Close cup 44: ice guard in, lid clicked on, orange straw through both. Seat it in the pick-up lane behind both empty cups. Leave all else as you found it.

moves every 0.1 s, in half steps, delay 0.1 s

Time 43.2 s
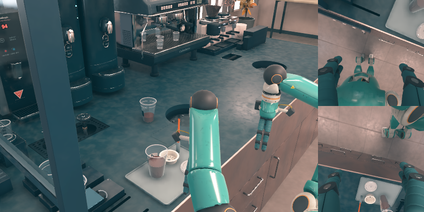C527 R595648479499600500458500409126t500425646i512574647m488574647e658626465 L528647424500600499542501591126t500575645i512426647m488426647e528623358

hold
B503499497
B511496488
B522492475
B533488463
B543484452
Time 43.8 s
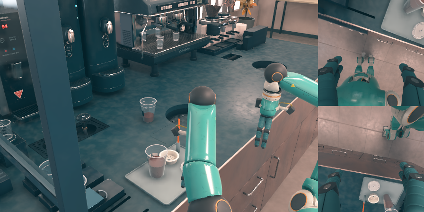C527 R597647484499600500454500411126t500425646i512574647m488574647e659626467 L527646432499600500546500589126t500575645i512426647m488426647e525623364

B550481444
B555478437
B559476432
B561475430
B561476431
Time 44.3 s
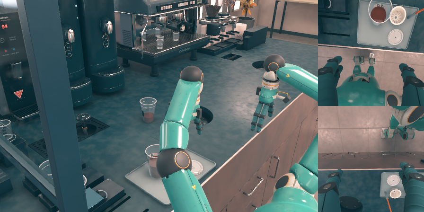C527 R605648510499600500435500424126t500425646i512574647m488574647e662626478 L525647475500600500565501576126t500575645i512426647m488426647e509623406

B558477434
B554479439
B548481446
B540485454
B530489465
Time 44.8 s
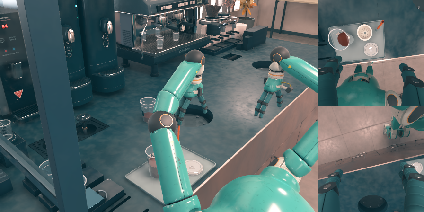C527 R619648534499600500419500441126t500425646i512574647m488574647e668626489 L534647518499600499581501559126t500575645i512426647m488426647e502623456

B520493477
B509497490
hold
hold
hold
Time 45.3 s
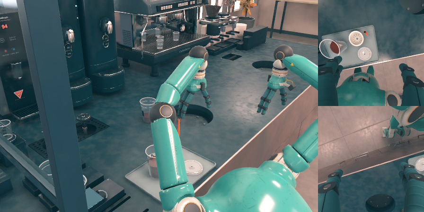C527 R624648538499600500416500446126t500425646i512574647m488574647e670626492 L537647527499600499584501554126t500575645i512426647m488426647e502623472

hold
hold
hold
hold
L486526498500506500500t500493500i500507500m500507500
L470554500500514500500t500488500i500512500m500512500
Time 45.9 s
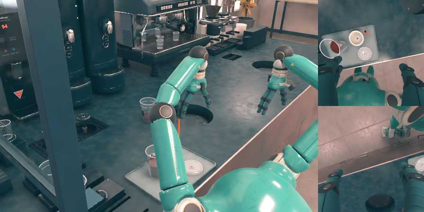C527 R624648538499600501416500446126t500425646i512574647m488574647e670626492 L537647527499600500584501554126t500575645i512426647m488426647e502623471

L457574499500520500500t500489500i500511500m500511500
L452582498500522500500t500497501i500501501m500501501
L450586497500524500500t500487502i500510502m500510502
L450588497500524500500t500500499i500503499m500503499
L450588497500524497500t500500499i500501499m500501499
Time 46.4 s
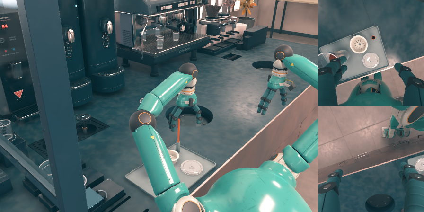C527 R624648538499600501416500446126t500425646i512574647m488574647e670626492 L527666526499600500592501538108t500562647i512437648m488437648e483631471

L449586498500524497500t500499500i500500499m500500499e439542488
L452580498500522500500t500481501i500513501m500513501
L459572498500520500500t500496500i500503500m500503500
L467558499500516500500t500506498i500496499m500496499
L476544498500512500500
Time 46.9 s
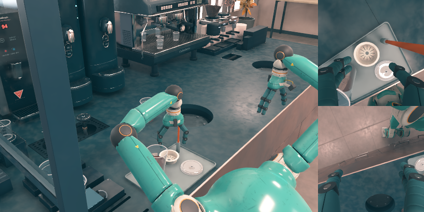C527 R624648538499600501416500446126t500425646i512574647m488574647e670626492 L514688525500600500598500518085t500550647i512448648m488448648e468643468

L487524499
L496508501500502500500
hold
hold
hold
L501514502t500498500i500502500m500502500
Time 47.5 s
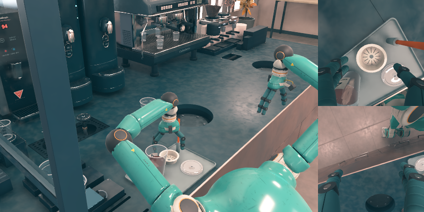C527 R624648538499600501416500446126t500425646i512574647m488574647e670626492 L511694525500600500599500512104t500561645i512440646m488440646e465647467

L502530503
L501540504
L500540503
L500536500
L500526500
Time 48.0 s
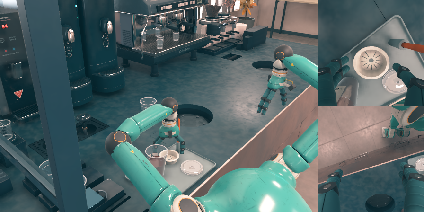C527 R624648538499600501416500446126t500425646i512574647m488574647e670626492 L511702526500600500599500512100t500559645i512442646m488442646e464650468

L500514500
hold
hold
L500500500t500497500i500505500m500505500
Lt500489500i500512500m500512500
Li500513500m500513500
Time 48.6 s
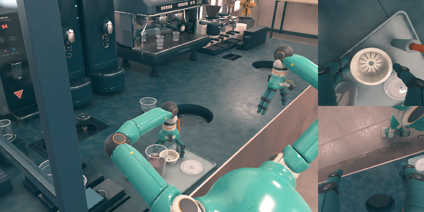C527 R624648538499600501416500446126t500425646i512574647m488574647e670626492 L511705526500600500599500512099t500559645i512443646m488443646e463652468

Lt500491500i500512500m500512500
Lt500495500i500510500m500510500
Lt500495500i500505500m500505500
Lt500504500i500501500m500501500
Lt500502500i500501500m500501500
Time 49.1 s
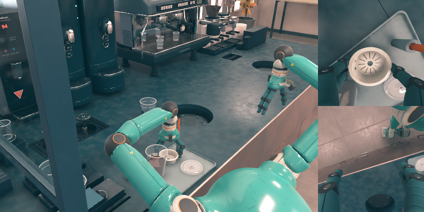C527 R624648538499600501416500446126t500425646i512574647m488574647e670626492 L511705526500600500599500512075t500549645i512457646m488457646e463652468

hold
Lt500495500i500505500m500504500
Li500506500
hold
hold
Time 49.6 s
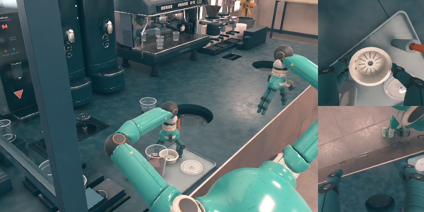C527 R624648538499600501416500446126t500425646i512574647m488574647e670626492 L511705526500600500599500512075t500551645i512458647m488458647e463652468

L500478500
L500454500e511470495
L500430500e515462494
L500414497e518462494
L501404494e521458492
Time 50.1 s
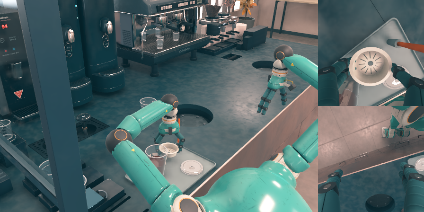C527 R624648538499600501416500446126t500425646i512574647m488574647e670626492 L511696526500600500599500512075t500551645i512459647m488458647e465647467

L499402488
L496416471501492502500
L493438453501482502500
L489462441498472501500
L490480435497466500500
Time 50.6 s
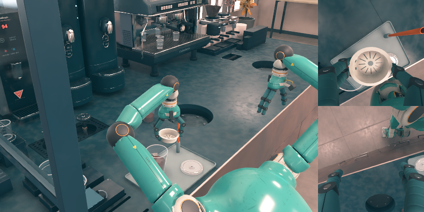C527 R624648538499600501416500446126t500425646i512574647m488574647e670626492 L510673518500600501598500521075t500551645i512459647m488458647e467637462

L491492433500466500500
L490498435500468500500
L491500447499474498500
L493500460499482498500
L497500480498492501500
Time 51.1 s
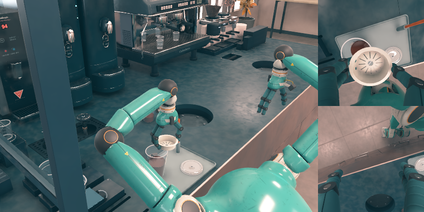C527 R624648538499600501416500446126t500425646i512574647m488574647e670626492 L507671502500600501588500548075t500551645i512459647m488458647e460634449

L500500493498498501500
hold
hold
hold
L478502504e492502489
L456504505e484506482
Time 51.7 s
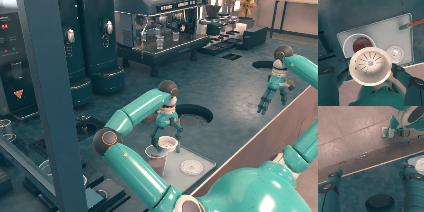C527 R624648538499600501416500446126t500425646i512574647m488574647e670626492 L507671500499600500587500549075t500551645i512459647m488458647e459634448

L449510505
L455520503
L472526503
L491528501t500497501i500503500
L500518500t500499500i500501500m500501500
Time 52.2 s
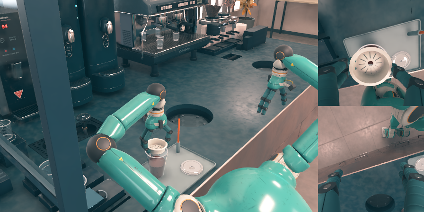C527 R624648538499600501416500446126t500425646i512574647m488574647e670626492 L497675501500600500587500549075t500551645i512459647m488458647e454637443

L500508500t500501500i500499500m500499500
Lt500502500i500498500m500497500
Lt500503500i500496500m500496500
Lt500504500i500495500m500495500
Lt500510500i500486500m500487500
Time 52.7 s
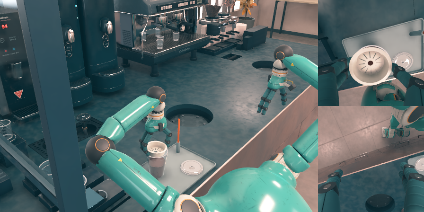C527 R624648538499600501416500446126t500425646i512574647m488574647e670626492 L497677501500600500587500549080t500553645i512456647m488456647e453638443

Lt500506500m500488500
Lt500502500
hold
hold
hold
hold
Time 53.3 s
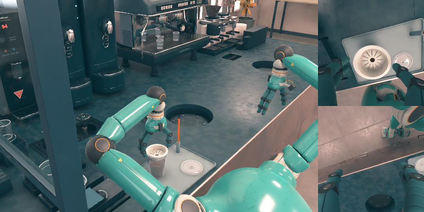C527 R624648538499600501416500446126t500425646i512574647m488574647e670626492 L497677501500600500587500549099t500559645i512443647m488443647e453638443

hold
L500502500
L500504500
L500506500
L497506500
L496504498
L496502498
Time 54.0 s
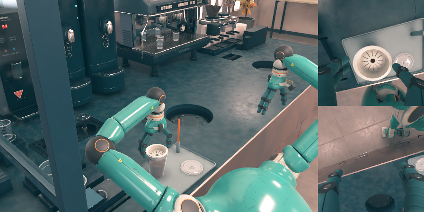C527 R624648538499600501416500446126t500425646i512574647m488574647e670626492 L496678501499600500587500549099t500559645i512443647m488443647e453639443

hold
hold
hold
L515476504500494500500t500504500i500495500m500495500
L533456508500486500500
L559456514500484500500
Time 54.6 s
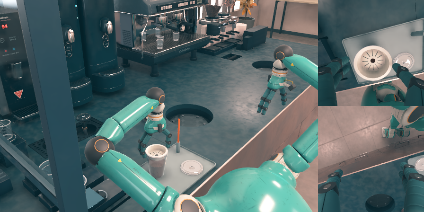C527 R623648538499600501416500446126t500425646i512574647m488574647e670626492 L497677501500600500586500551101t500560645i512442647m488442647e454638444

L581472520500486500500e552464541
L595488525500488500500t500501500
L598500525500488500500
L595518525500486500500
L586536524502482499500
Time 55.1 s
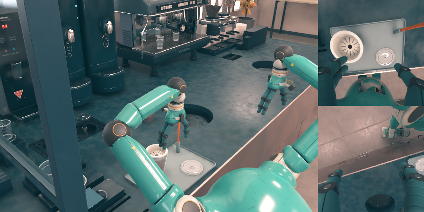C527 R624648538499600501416500446126t500425646i512574647m488574647e670626492 L518670507499600500579501562108t500563645i512438647m488438647e467630456

L569560519500482497500e534504537
L551578512500484497500e522512531
L531586509502486499500e509520526
L516582505500488500500e498524521
L506566501500490500500e493522515
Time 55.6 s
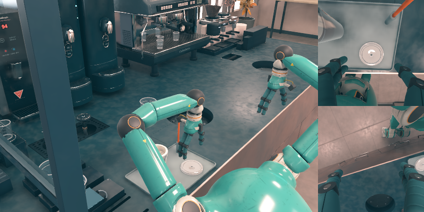C527 R624648538499600501416500446126t500425646i512574647m488574647e670626492 L535687512499600500568500573108t500563645i512438647m488438647e476632466

L502548499502494499500e493516508
L500526500
hold
hold
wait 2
L498514497
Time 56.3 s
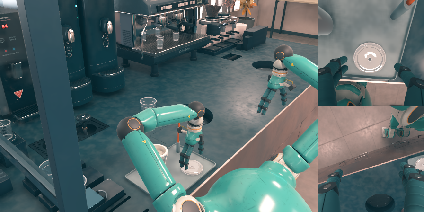C527 R624648538499600501416500446126t500425646i512574647m488574647e670626492 L536698512500600501565500576108t500563645i512438647m488438647e475635468

L495528496500498500500
L495536496
L498536497497500500500
L499530498
L500520500500500500500
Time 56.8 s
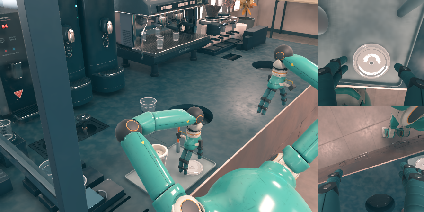C527 R624648538499600501416500446126t500425646i512574647m488574647e670626492 L535705511500600500564500577108t500563645i512438647m488438647e473638469

L500510500
hold
hold
Lt500495500i500504500m500504500
Lt500487500i500512500m500512500
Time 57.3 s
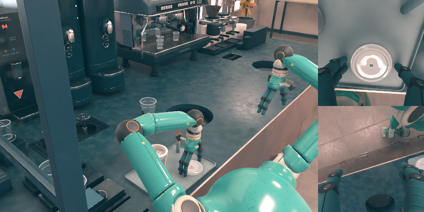C527 R624648538499600501416500446126t500425646i512574647m488574647e670626492 L535707511499600499564501576109t500563645i512438647m488438647e474639470

Li500512500m500512500
Li500513500m500513500
Lt500494500i500513500m500513500
Lt500502501i500502501m500502501
Li500503501m500503501
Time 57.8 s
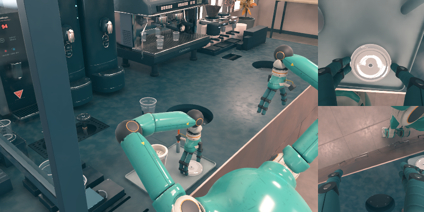C527 R624648538499600501416500446126t500425646i512574647m488574647e670626492 L535707511500600500564500577090t500554645i512447646m488447646e473639470

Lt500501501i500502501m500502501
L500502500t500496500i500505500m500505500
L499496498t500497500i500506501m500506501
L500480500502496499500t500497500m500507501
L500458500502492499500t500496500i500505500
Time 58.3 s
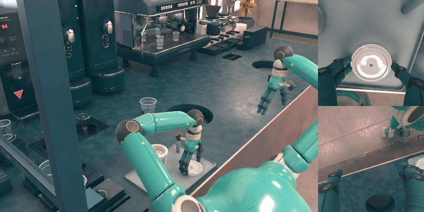C527 R624648538499600501416500446126t500425646i512574647m488574647e670626492 L535707511500600499564501577090t500556646i512449646m488449646e473639470

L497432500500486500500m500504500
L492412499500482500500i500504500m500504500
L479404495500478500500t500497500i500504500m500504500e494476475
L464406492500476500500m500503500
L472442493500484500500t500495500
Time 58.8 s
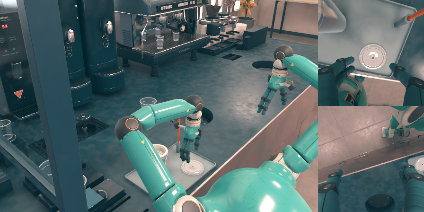C527 R624648538499600501416500446126t500425646i512574647m488574647e670626492 L533688510500600500553500585080t500552646i512455647m488455647e473633465

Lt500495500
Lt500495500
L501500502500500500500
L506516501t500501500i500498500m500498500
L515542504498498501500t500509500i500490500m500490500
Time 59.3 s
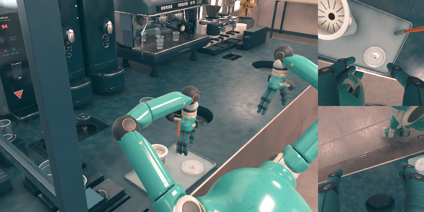C527 R624648538499600501416500446126t500425646i512574647m488574647e670626492 L529680510500600500547500588072t500545646i512456647m488456647e472631462

L522562506498496501500t500516500i500483500m500484500
L525566507498496501500t500515500i500484500m500484500
L522558506m500490499
L516546505499498498500
L510526503499498498500
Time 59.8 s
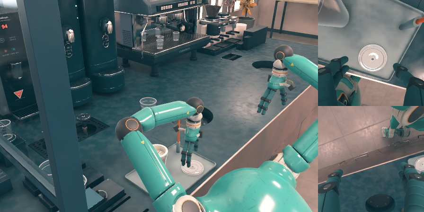C527 R624648538499600501416500446126t500425646i512574647m488574647e670626492 L534695511499600499545501590105t500562646i512439647m488439647e474635468

L504510499
hold
L500500500
hold
hold
L500520500
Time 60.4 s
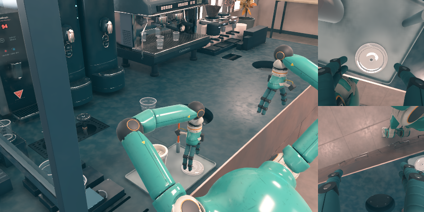C527 R624648538499600501416500446126t500425646i512574647m488574647e670626492 L536698511500600499544501590108t500563646i512438647m488438646e474637469

L500540500e500510507
L500544500
L500534500
L500520500
hold
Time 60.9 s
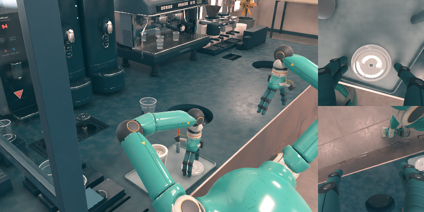C527 R624648538499600501416500446126t500425646i512574647m488574647e670626492 L536707511500600499544501590108t500563646i512438647m488438646e474640471

hold
Lt500496499i500504500m500505500
Lt500488500i500511500m500513500
Lt500488500i500511500m500513500
Li500511500m500513500
L499502498t500502500i500504500m500501500
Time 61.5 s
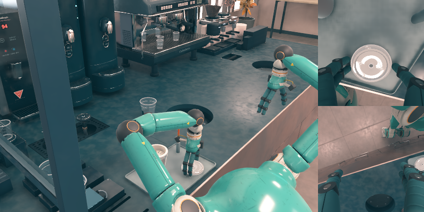C527 R624648538499600501416500446126t500425646i512574647m488574647e670626492 L536707511500600499544501590092t500556645i512446647m488447646e474640471

Lt500502501i500500501m500503501
Lt500500501
Lt500495500i500501500m500507500
Li500502500m500506500
L500498500500498500500
L500480500500496500500
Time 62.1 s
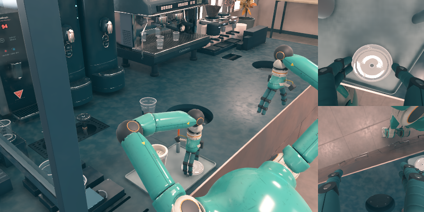C527 R624648538499600501416500446126t500425646i512574647m488574647e670626492 L536707511500600498544502590090t500557645i512449647m488450647e474640471

L500456500500494500500i500503500m500504500
L496428498500490500500
L490412497500488500500
L476402495500484500500
L461404491500482500500e492462459
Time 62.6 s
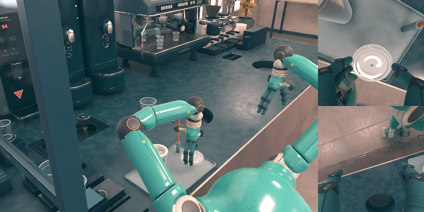C527 R624648538499600501416500446126t500425646i512574647m488574647e670626492 L534690511500600499536501593089t500556645i512450647m488450647e475634467

L441414486500480500500e481468450
L425430483500480500500
L417454481500480500500
L417474481500484500500
L428490483498488501500
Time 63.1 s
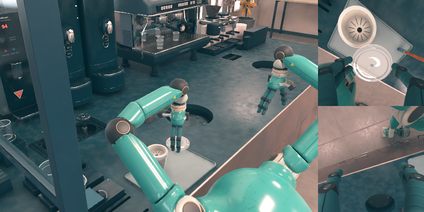C527 R624648538499600501416500446126t500425646i512574647m488574647e670626492 L516672506500600499518501598089t500556645i512450647m488450647e468628454

L446496487500492503500
L472500493
L492500499
hold
hold
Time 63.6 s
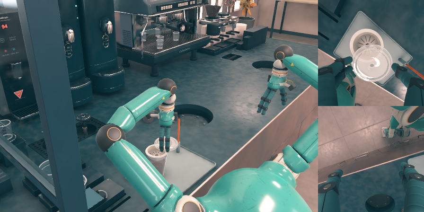C527 R624648538499600501416500446126t500425646i512574647m488574647e670626492 L507671504500600499513501599089t500556645i512450647m488450647e462630447

hold
L485502496
L469504491
L462506488e481506474
L463508490
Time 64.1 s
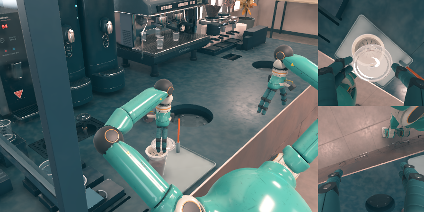C527 R624648538499600501416500446126t500425646i512574647m488574647e670626492 L502671503499600499513501599089t500556645i512450647m488450647e460631446

L471518491
L481528494
L490528497
L497522500
L500512500
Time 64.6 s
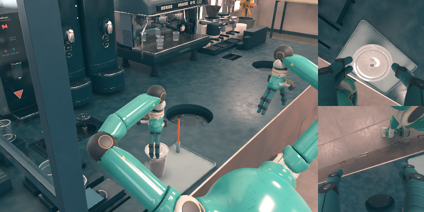C527 R624648538499600501416500446126t500425646i512574647m488574647e670626492 L497677501499600499513501599089t500556645i512450647m488450647e456634441

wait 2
L500504500t500492501i500504500m500507500
L500508500t500487501i500507500m500510500
L500510500
L500510500t500486501i500509500m500511500
L500514500
L500516500
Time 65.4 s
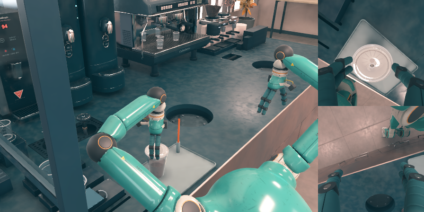C527 R624648538499600501416500446126t500425646i512574647m488574647e670626492 L497678501499600499513501599089t500556645i512451647m488450646e455635441

L498518501
L500518503
L500518503
L498520501i500510500m500513500
hold
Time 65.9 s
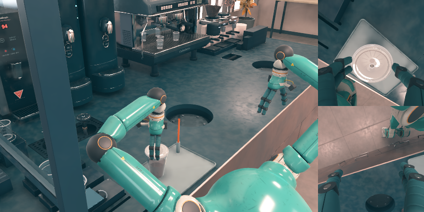C527 R624648538499600501416500446126t500425646i512574647m488574647e670626492 L497679501499600500513501599089t500556645i512450646m488450646e455635441

hold
hold
R474514512504494509500t500508500i500492500m500492500e514518529 L500510500t500493501i500505501m500506501
R447530522509488519500t500512500i500488500m500488500e525542561 L500502500500500500500t500499500i500500501m500500501
R428542530510484525500t500511500i500489500m500489500e523552572 L500500500t500501500i500498500m500498500
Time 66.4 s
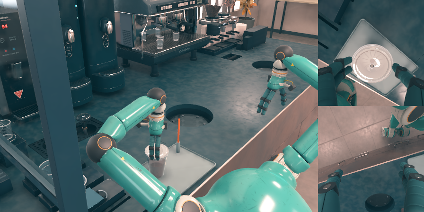C527 R622649539497600502417498444126t500427646i512572647m488572647e671628495 L497678501500600500513500599089t500557645i512451646m488450646e455635441

R419546532511482529500t500508499i500490499m500490499e516548563 L500500500t500503500i500497500m500497500
R414544528512482531500t500507500i500489500m500489500e512542551 L500498500t500504500i500496500m500496500
R416540527514482532500t500506500i500489500m500489500 L500492500t500507500i500491500m500491500
R417536526514480532500t500506500i500488500m500488500 L493472500500496500500t500508500i500488500m500488500
R418534523514480532500t500507500i500489500m500489500 L478454501500494500500t500504500i500491500m500491500
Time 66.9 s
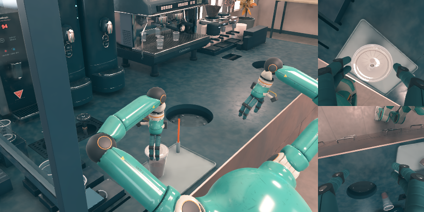C527 R600660547471595510429485431093t500442646i512553647m488553647e675640510 L497678501500600500513500599100t500562645i512445647m488444646e455635441

R418530520514482532500t500508500i500489500m500489500 L451456501500492500500m500496500
R419526517515482531500t500508500i500488500m500488500 L424470501500492500500t500499500
R421522513514480529500t500509500i500488500m500488500 L408482503500492500500t500499500e483510473
R424520511512480531500t500509500i500488500m500488500 L405490502500492500500e484510475
R425518510514480532500t500509500i500488500m500488500 L414492504500492500500e487510482
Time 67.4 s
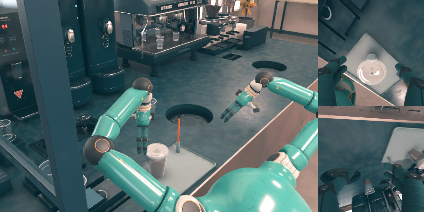C527 R577667551443581513448477418065t500453646i512535647m488535647e675650521 L482668501500600500506500600112t500565645i512436647m488436646e453635437

R427516509514482532500t500511500i500494500m500494500 L424494504500494500500
R432512505514482532500t500512500i500494500m500494500 L440494502501496502500
R437512502514482532500t500512500i500496500m500496500 L454496501501496502500
R439508498515482531500t500502499i500498499m500498499 L476498500
R438508496515480531500t500509498i500491498m500491498
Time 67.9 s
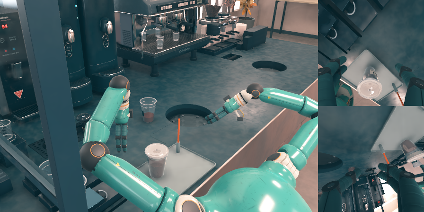C527 R558670553421560509471476407037t500470646i512524647m488524647e673654526 L463667502500600500501500600112t500565645i512436647m488436646e451637434

R445506496512480531500t500504500i500499500m500499500
R454504494512482531500t500504500
R457504489514482532500t500504499i500499500m500499500
R459502485514482532500t500501500i500502500m500502500
R462504485512482531500
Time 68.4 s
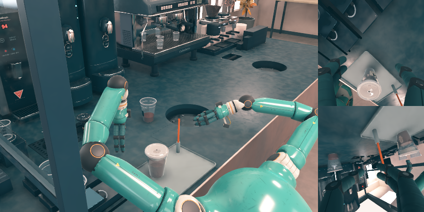C527 R543671550406534499495483402027t500476645i512521646m488521646e670661534 L462667502500600500501500600112t500565645i512436647m488436646e450637434

R467504485514482529500
R468502484513482528500
R473502483512484526500
R478502487509486523500
R485500489507490517500
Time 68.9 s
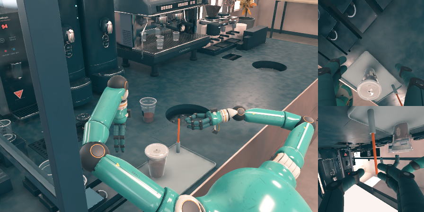C527 R534671546401509486514496401029t500477645i512522646m488522646e665678542 L462667502500600500501500600112t500565645i512436647m488436646e450637434

hold
hold
R500500500
hold
hold
R490496493
